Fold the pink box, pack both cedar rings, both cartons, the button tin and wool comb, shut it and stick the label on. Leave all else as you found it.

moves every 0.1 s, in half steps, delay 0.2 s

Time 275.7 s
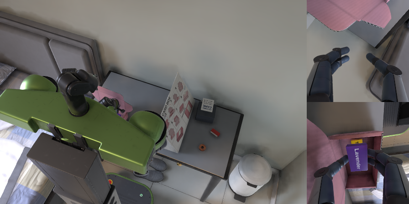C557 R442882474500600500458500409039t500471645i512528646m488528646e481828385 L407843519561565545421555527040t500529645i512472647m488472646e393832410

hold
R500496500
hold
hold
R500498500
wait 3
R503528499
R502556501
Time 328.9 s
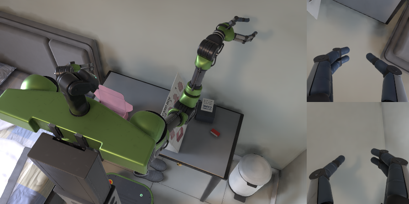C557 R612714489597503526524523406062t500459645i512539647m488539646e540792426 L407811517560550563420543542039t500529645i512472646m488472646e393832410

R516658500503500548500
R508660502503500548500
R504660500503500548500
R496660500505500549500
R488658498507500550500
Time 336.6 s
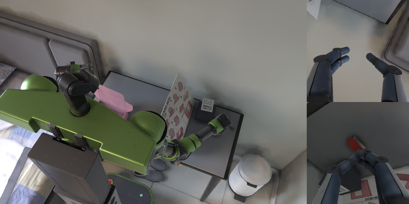C557 R606888453491599507437500422000t500496644i512505646m488506646e530823386 L407811517560550563420543542039t500529645i512472646m488472646e393832410

R554494459458434452500t500469498i500527499m500528499
R555488462457434453500t500483498i500516498m500519498
R557482467457432453500
R556476474456432455500i500506499m500505499
R555472480456432455500
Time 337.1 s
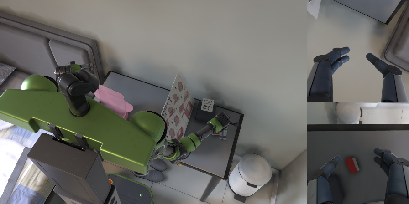C557 R617887445524596483473490404082t500449646i512548648m488549647e530823386 L407811517560550563420543542039t500529645i512472646m488472646e393832410

R553468483454432454500
R550466489453432456500
R546462496455432457500
R541460504454432459500
R535460510453432460500
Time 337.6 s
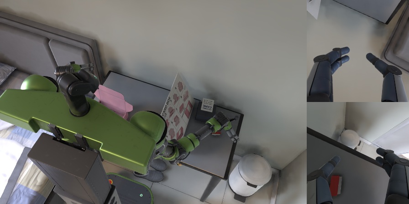C557 R628882442558578477508466406087t500447646i512552647m488552647e529823386 L407811517560550563420543542039t500529645i512472646m488472646e393832410

R530460516452432462500
R525462521452430462500
R520462525451430464500
R512466527449430465500
R505468532449432465500
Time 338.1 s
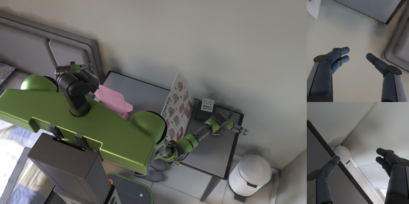C557 R637873445586550493535430438087t500447646i512552647m488552647e527824385 L407811517560550563420543542039t500529645i512472646m488472646e393832410

R497474535448432467500
R490478535449430468500
R485480535448430469500
R479486534447430471500
R473492533445432472500
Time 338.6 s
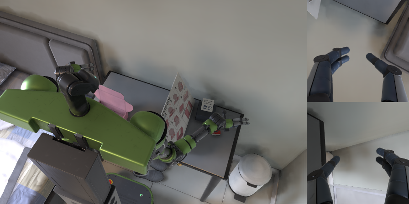C557 R638868451593532519536409480087t500447646i512552647m488552647e525825384 L407811517560550563420543542039t500529645i512472646m488472646e393832410

R467500530444432474500
R462504527444432474500
R456508521443432475500
R452514517445432476500
R449518510442432477500
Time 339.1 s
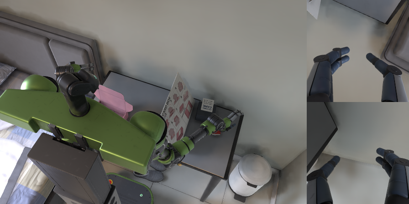C557 R632867459579529553512406533087t500447646i512552647m488552647e522827382 L407811517560550563420543542039t500529645i512472646m488472646e393832410

R447524505441432479500
R445528497441432479500
R442532489440434481500
R440534481439434482500
R440534476439434482500
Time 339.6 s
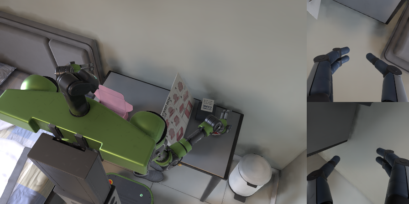C557 R621871462555544571475428565087t500447646i512552647m488552647e519828380 L407811517560550563420543542039t500529645i512472646m488472646e393832410

R441536470438434484500
R443538466437434486500
R451538473436436488500
R459542487435436489500
R474540502435436494500
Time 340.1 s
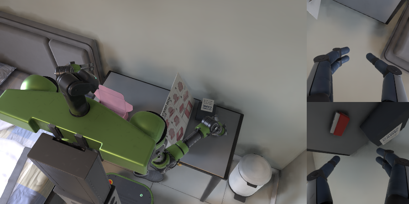C557 R609879456529570565437463568087t500447646i512552647m488552647e515829377 L407811517560550563420543542039t500529645i512472646m488472646e393832410

R490538515435436498500
R501530519434436500500
R509524516433436502500
R513512505433436502500
R515502494433436502500
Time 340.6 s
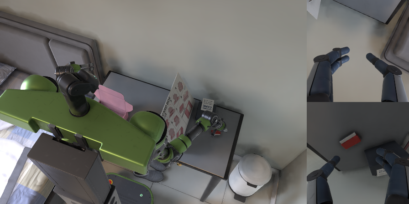C557 R605887457510591540412489547087t500447646i512552647m488552647e520827384 L407811517560550563420543542039t500529645i512472646m488472646e393832410

R511496488446448502500
hold
R503496495484486500500
hold
hold
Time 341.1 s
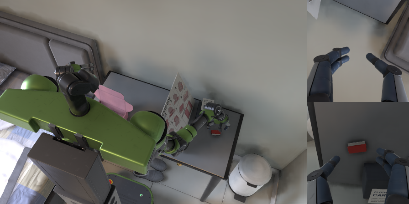C557 R607889456500600501401500510087t500447646i512552647m488552647e529820395 L407811517560550563420543542039t500529645i512472646m488472646e393832410

hold
R499520497t500504500i500496500m500495500
R502542496502498501500
R502554496i500496500m500495500
R502552496t500504500i500495500m500495500
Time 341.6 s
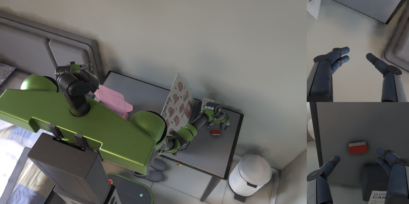C557 R607890456500600500400500509086t500448646i512551647m488551647e530819396 L407811517560550563420543542039t500529645i512472646m488472646e393832410

R501544498t500504500m500495500
R501538498t500504500i500495500m500495500
R498526499t500504500i500495500m500495500
R498514499t500504500i500495500m500495500
Rt500504500i500495500m500495500
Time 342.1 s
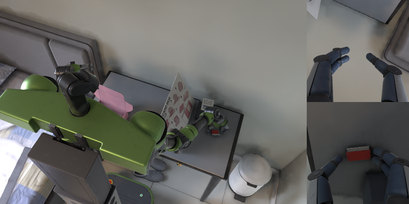C557 R608900455500600500400500509073t500454646i512545647m488543647e532817398 L407811517560550563420543542039t500529645i512472646m488472646e393832410

Rt500505500i500495500m500495500
Rt500505500i500495500m500495500
Rt500505500i500495500m500495500
Rt500505500i500495500m500495500
Rt500500499i500495500m500501500
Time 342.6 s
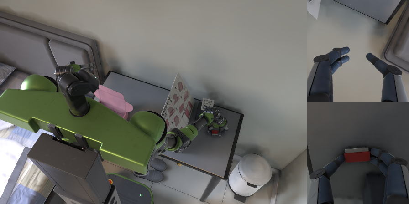C557 R608902455500600500400500509060t500460646i512538647m488536647e533817398 L407811517560550563420543542039t500529645i512472646m488472646e393832410

Rt500501500i500499500m500499500
Rt500506499i500496499m500495499
Rt500513498i500493499m500490499
Rt500516497i500489498m500488498
Rm500488498
Rt500515497i500488498m500487498
hold
R499496497
R499492497
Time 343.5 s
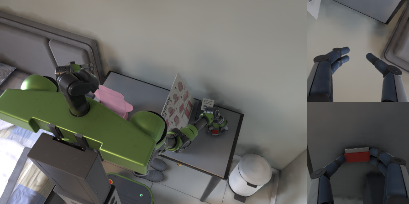C557 R608902455500600500400500509055t500463645i512535647m488535647e533817398 L407811517560550563420543542039t500529645i512472646m488472646e393832410

R498486499
R498476499
R498464499
R498450499
R496436498
R496440498
